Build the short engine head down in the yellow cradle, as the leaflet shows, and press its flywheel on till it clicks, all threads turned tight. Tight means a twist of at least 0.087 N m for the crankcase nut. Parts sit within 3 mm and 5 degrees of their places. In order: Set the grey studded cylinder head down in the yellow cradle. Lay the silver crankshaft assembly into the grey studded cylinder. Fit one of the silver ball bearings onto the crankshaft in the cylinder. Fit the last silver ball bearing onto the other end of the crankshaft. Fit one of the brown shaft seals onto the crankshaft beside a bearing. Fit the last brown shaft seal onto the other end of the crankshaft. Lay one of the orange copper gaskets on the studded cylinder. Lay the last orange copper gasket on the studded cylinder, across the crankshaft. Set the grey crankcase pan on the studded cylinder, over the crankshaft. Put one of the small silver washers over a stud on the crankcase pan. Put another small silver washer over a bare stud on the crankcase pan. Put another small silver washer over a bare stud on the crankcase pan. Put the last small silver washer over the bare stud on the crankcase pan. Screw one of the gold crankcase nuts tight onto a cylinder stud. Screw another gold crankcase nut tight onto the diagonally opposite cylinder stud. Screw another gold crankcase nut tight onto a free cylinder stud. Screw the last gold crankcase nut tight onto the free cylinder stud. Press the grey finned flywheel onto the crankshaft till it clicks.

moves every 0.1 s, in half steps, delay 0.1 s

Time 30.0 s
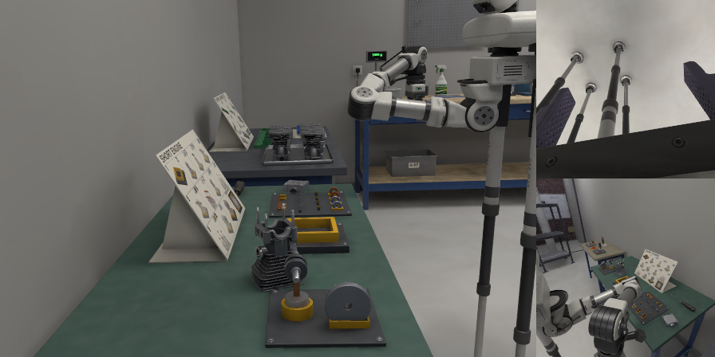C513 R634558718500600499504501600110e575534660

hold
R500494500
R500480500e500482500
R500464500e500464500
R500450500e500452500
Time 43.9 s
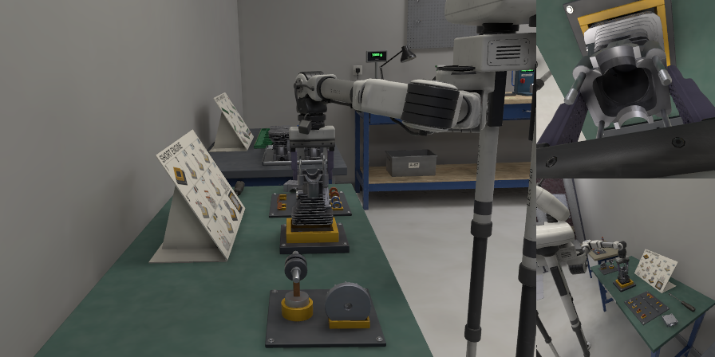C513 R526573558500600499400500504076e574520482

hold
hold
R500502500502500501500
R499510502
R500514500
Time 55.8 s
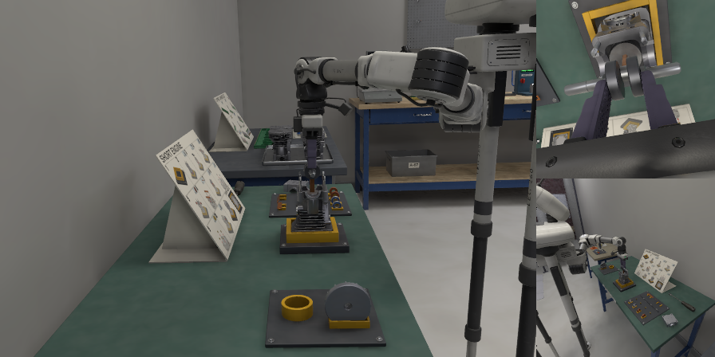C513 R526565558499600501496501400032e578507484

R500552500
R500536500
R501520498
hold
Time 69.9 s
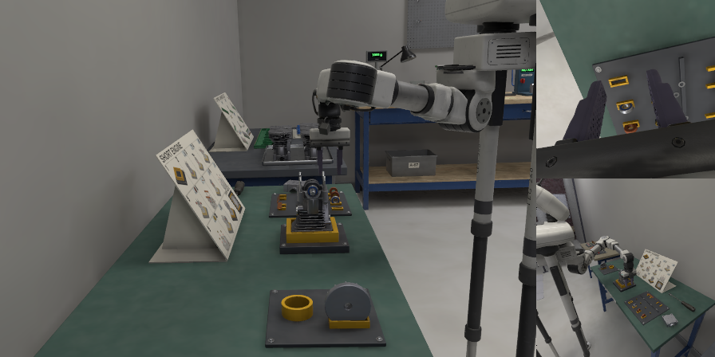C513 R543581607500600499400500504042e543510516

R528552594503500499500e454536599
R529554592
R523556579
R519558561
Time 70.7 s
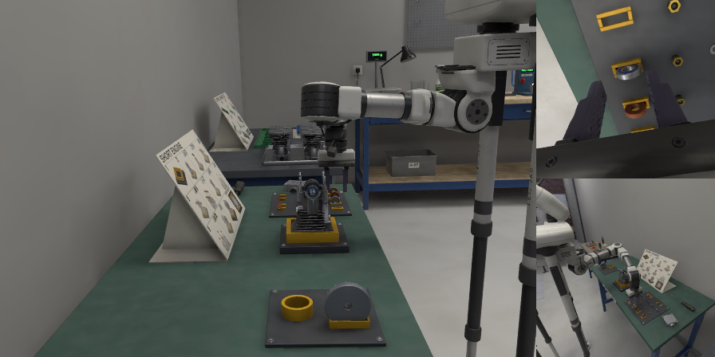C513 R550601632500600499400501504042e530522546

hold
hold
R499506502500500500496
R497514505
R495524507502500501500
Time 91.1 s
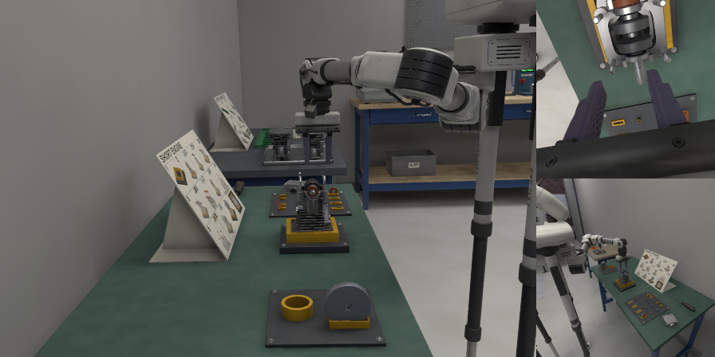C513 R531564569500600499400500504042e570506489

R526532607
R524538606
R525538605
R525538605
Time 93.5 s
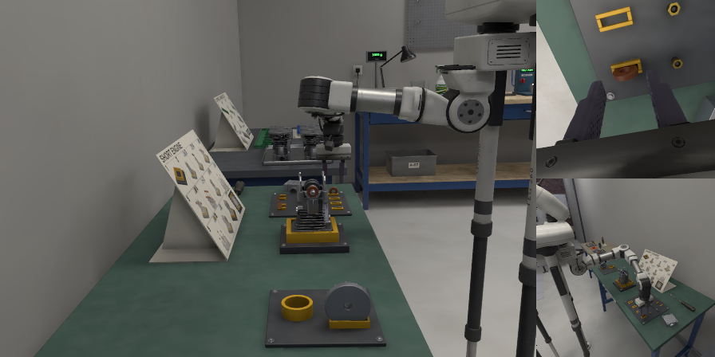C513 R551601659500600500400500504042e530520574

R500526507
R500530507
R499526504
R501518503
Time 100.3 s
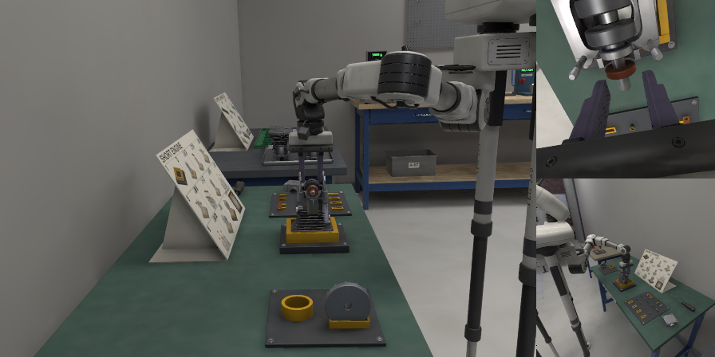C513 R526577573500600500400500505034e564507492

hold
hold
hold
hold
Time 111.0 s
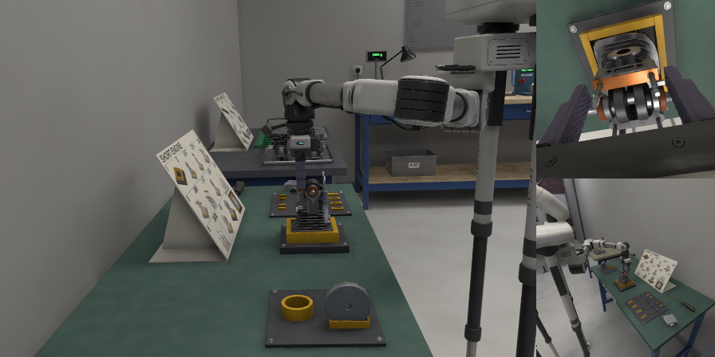C513 R518574559500600500504500600075e571517485

R491452566500468500500
R487480597500454500500
R483500610500446500493
R483516610502446501500
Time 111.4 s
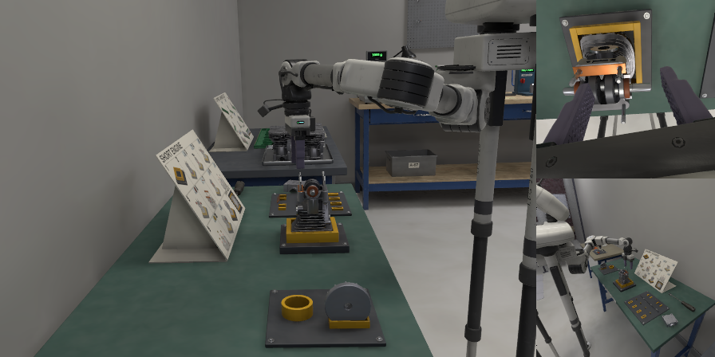C513 R517564570500600499485501599068e563509493

R484530608502448501493
R485540604502448501500
R483544602502448501493
R484546601502450501500
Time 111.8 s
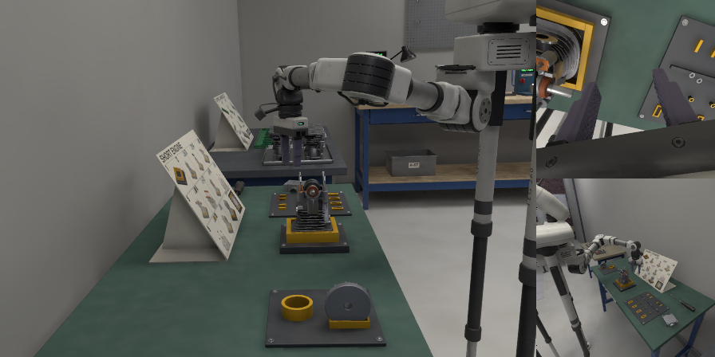C513 R513570592500600499449501586053e548507509

R484546601502450501493
R486548602502450501500
R483548602502450501493
R483548602502450501500
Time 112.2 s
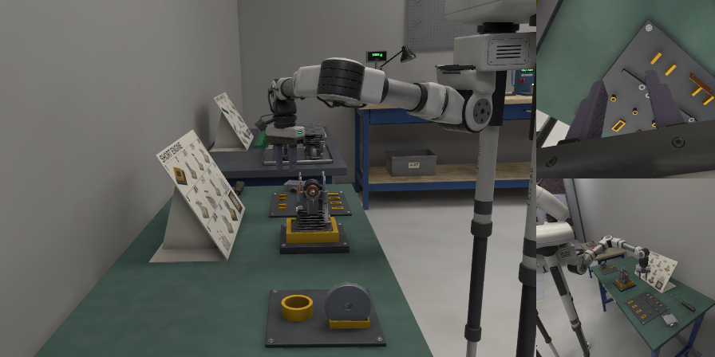C513 R510580615500600499420501560033e536511532

R484546601502450501496
R486546602502450501500
R484548601502450501500
R485552592502454501500
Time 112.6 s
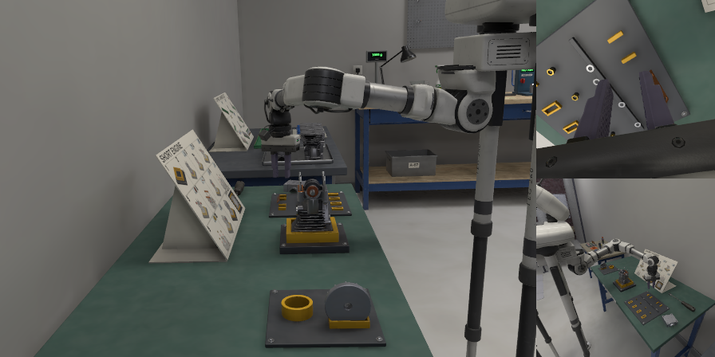C513 R507590635500600499404501528028e530516553

R487556576502462501500
R491552552502474501500
R495542525502486501500
R498528506
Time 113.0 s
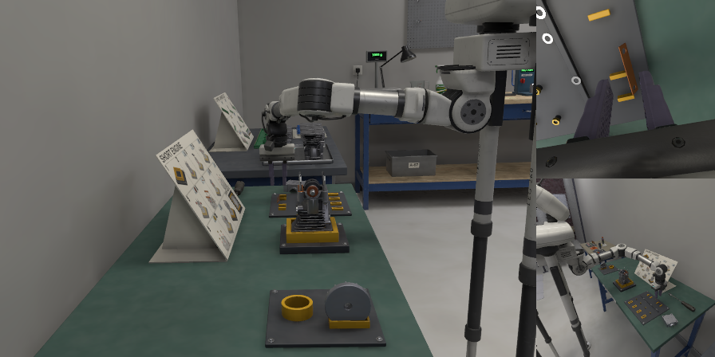C513 R505599649500600499400500506028e529522564

hold
hold
R498500499
hold
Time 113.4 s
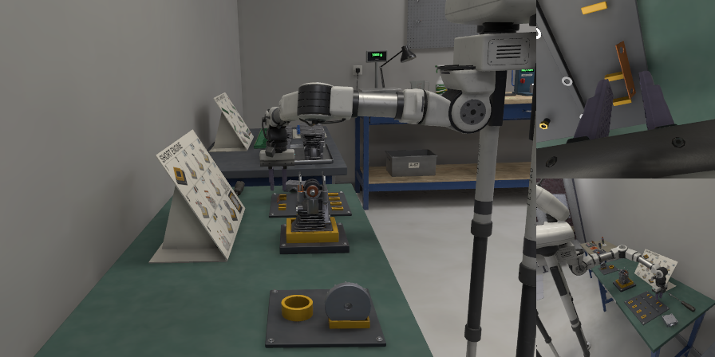C513 R504603649500600500400500504028e529524565

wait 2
R500500500500510500540
R499500502500522500540
R497502501500540500540
R497504501500558500540
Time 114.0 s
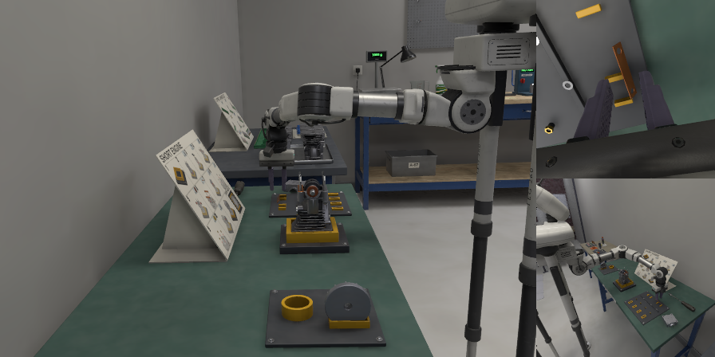C513 R504603649500600500401500514031e529524565

R497506501500574500540
R496506502500582500532
R494506501499586502500
R496506499499588502500
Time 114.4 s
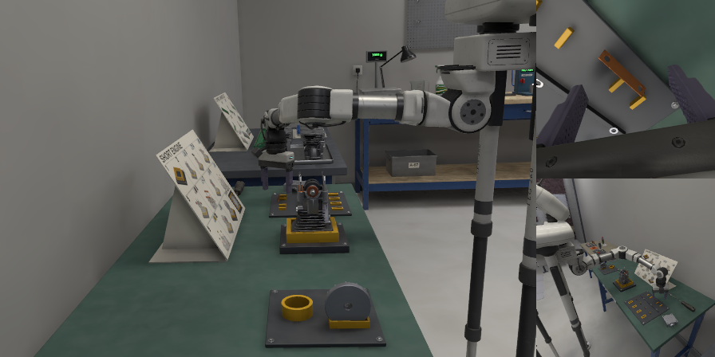C513 R503604650500600500426500567085e529526565

R496506499498588499500
R496504499498588499500
R496504502500580500500
R496504502500570500500
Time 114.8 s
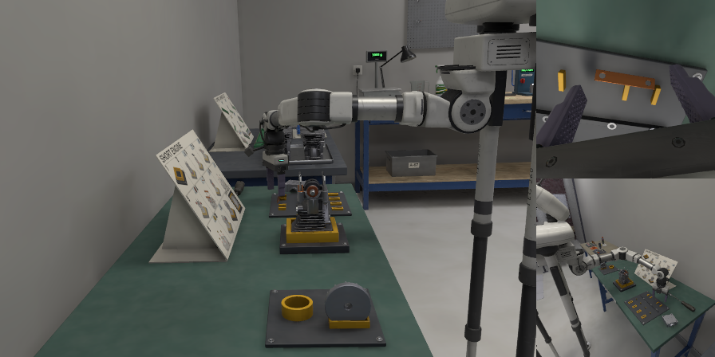C513 R502605650500600500471500596085e529527565

R497504501500552500500
R499502502500534500500
hold
R500500500500504500500
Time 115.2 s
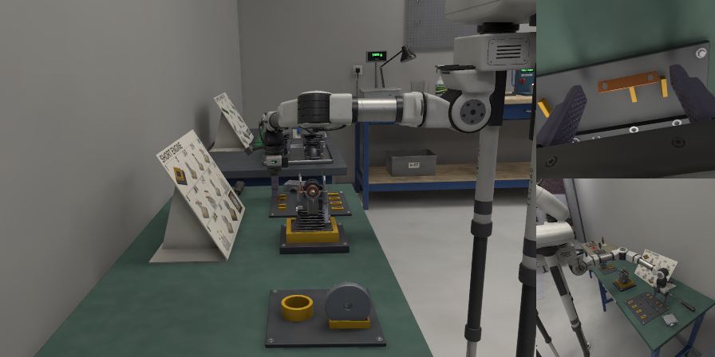C513 R502605650500600500503500600085e529529565

hold
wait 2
R500506500499500502497
R500514500
R502524501
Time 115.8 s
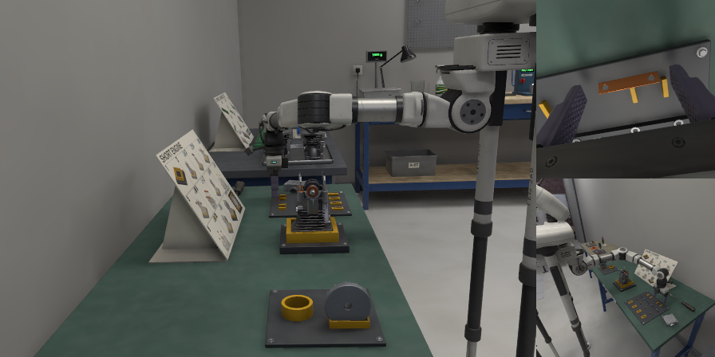C513 R502606650500600500504500600085e529529565

R500528500
R500524500
R498518499
hold
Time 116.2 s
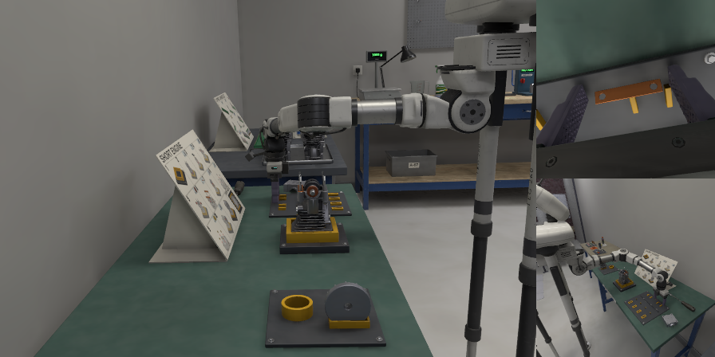C513 R502611650500600499504501600082e529531566

hold
R500500500
R500500500500500500497
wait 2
R500500500500500500497
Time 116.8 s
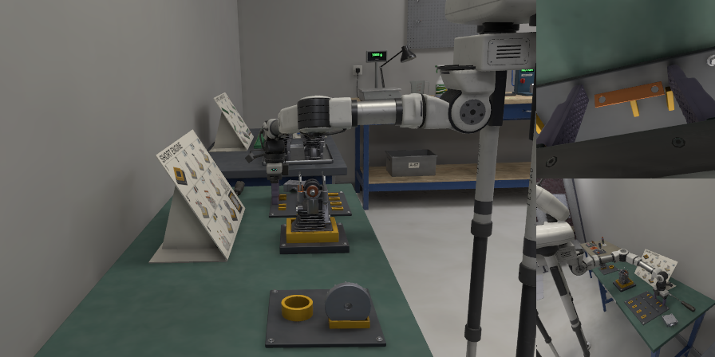C513 R502612650500600499504501600079e529532566

R500500500500500500497
hold
R500500500500500500497
hold
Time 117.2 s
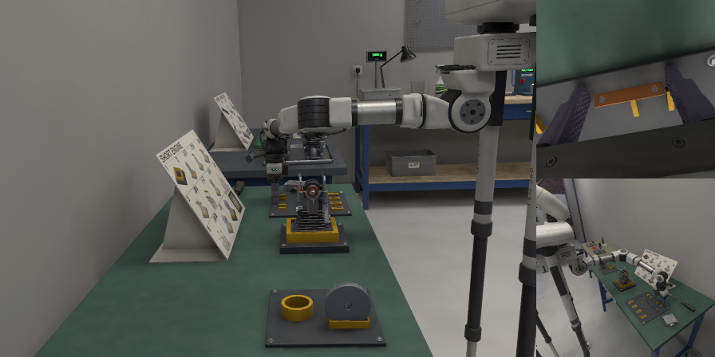C513 R502612650500600499504501600073e529532566

R500500500500500500497
hold
R500500500500500500497
hold
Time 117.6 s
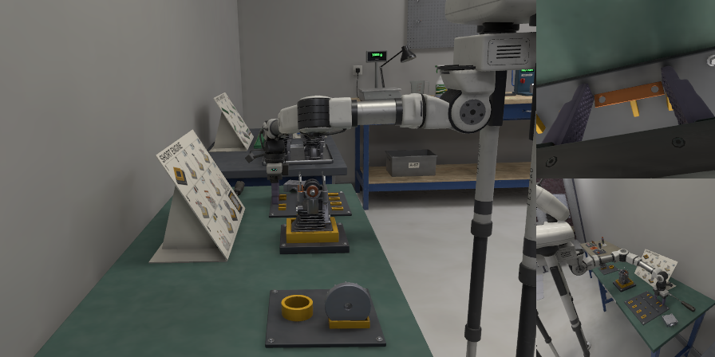C513 R502612650500600499504501600068e529532566

R500500500500500500497
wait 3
R500490500
R502482501
R504480508
R511488515
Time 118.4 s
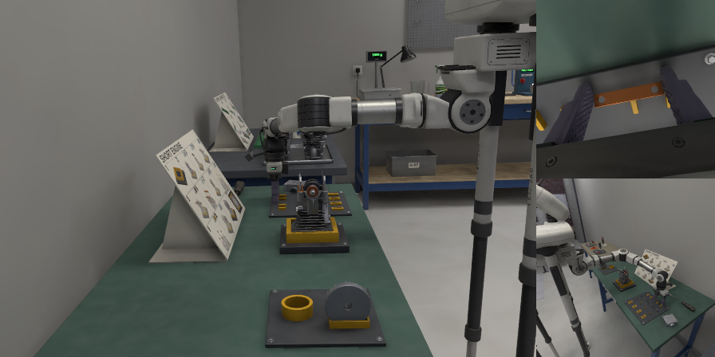C513 R502610650500600500504500600068e529531566

R516494523
R515498525
R509504518
R506508509500500500513
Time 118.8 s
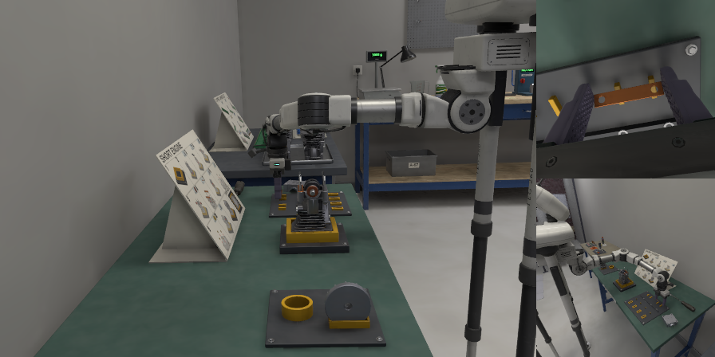C513 R505608654500600499504501600068e529530569

R503508502
hold
hold
hold
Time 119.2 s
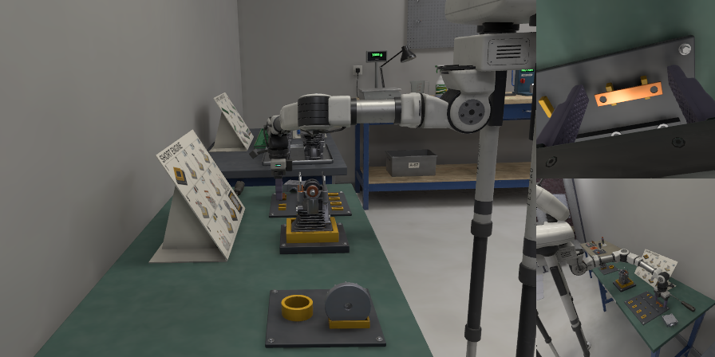C513 R505610655500600499504501600081e529531570

hold
R506500499
R510502500503500499500
R513502499
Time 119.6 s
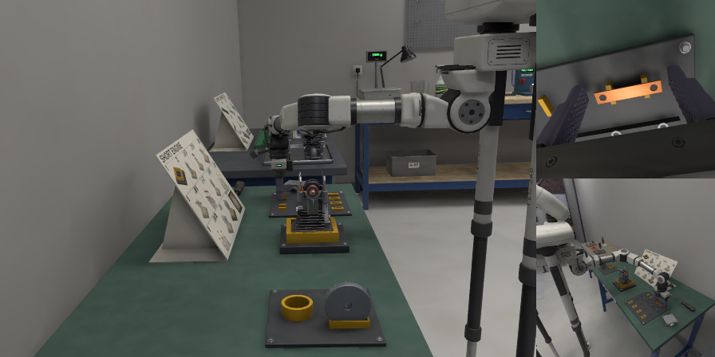C513 R506610655500600500504500600081e529531570

R513502499
hold
hold
hold
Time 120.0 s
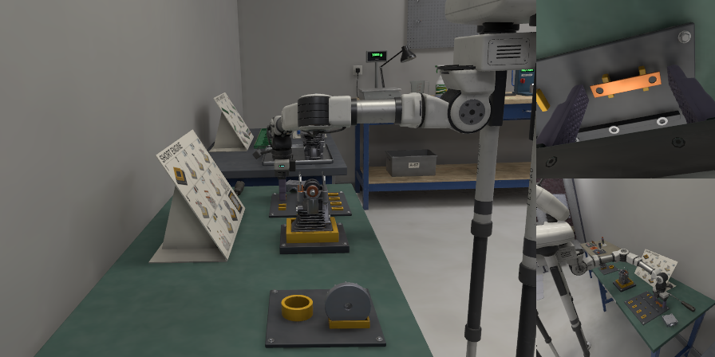C513 R508610655500600501504499600081e529531569

R500500500500500500497
hold
hold
R500500500500500500497
hold
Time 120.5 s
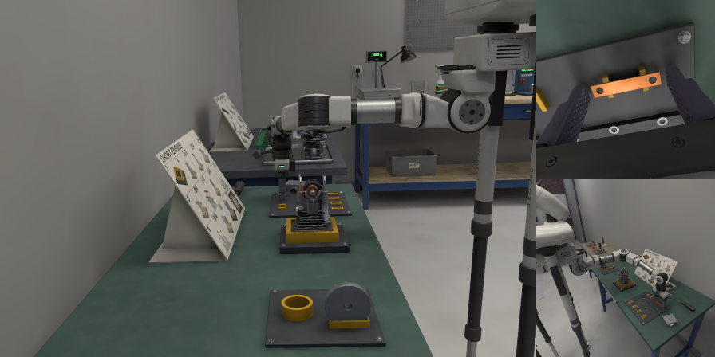C513 R508610655500600501504499600074e529531569

R500500500500500500497
hold
R500500500500500500497
hold
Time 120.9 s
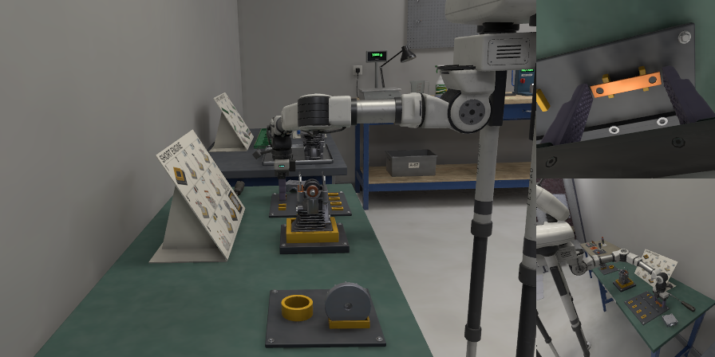C513 R508610655500600501504499600068e529531569

R500500500500500500497
hold
R500500500500500500497
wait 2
R500488500
R501474496
R506454477
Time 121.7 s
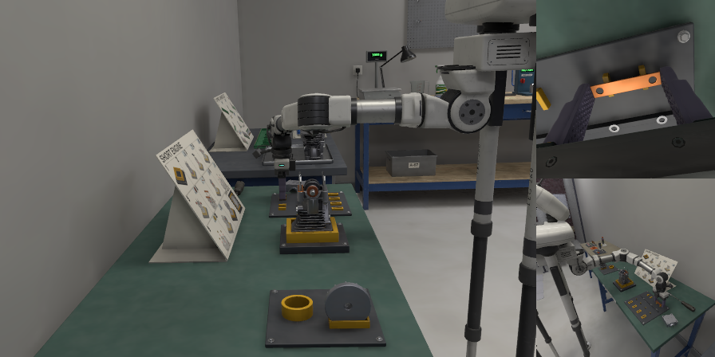C513 R508608655500600501504499600068e529530569

R512442455
R518438428
R523444409
R525448400
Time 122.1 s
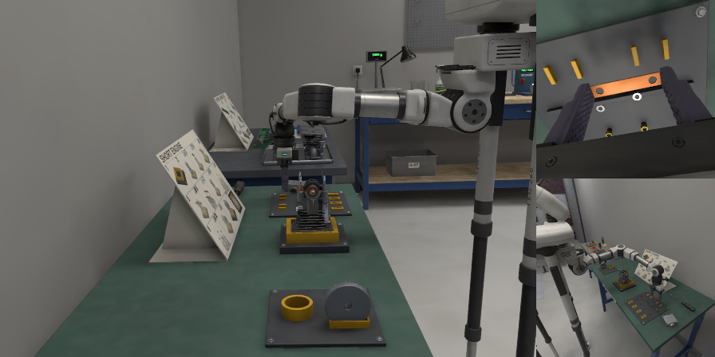C513 R511597644499600501504499600068e529523559

R525448400
R526448399
R526448399
R526448399
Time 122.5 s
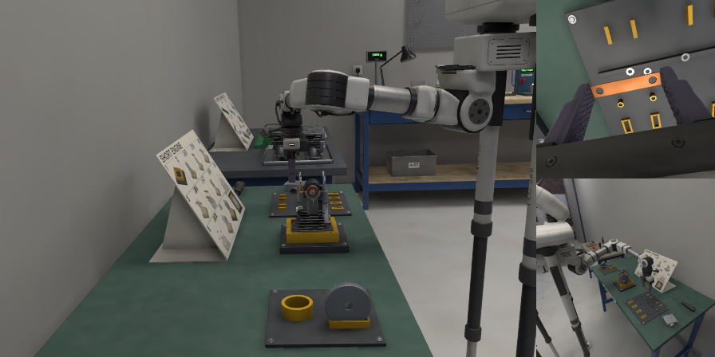C513 R516587624499600501504499600068e533515538

R525450400
R525450400
R523448399
R524448398
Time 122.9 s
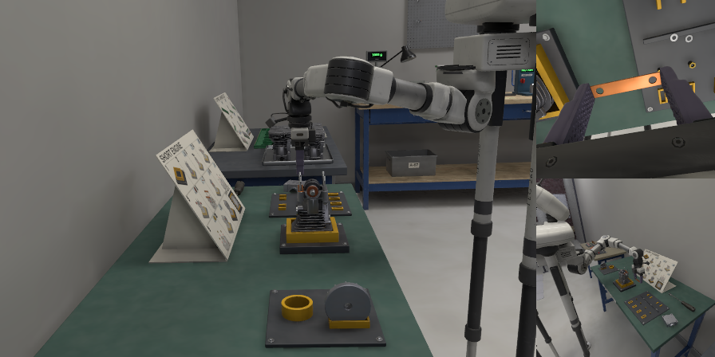C513 R521576604499600501504499600068e542509518

R524448398
R526450399
R527456397
R527466393
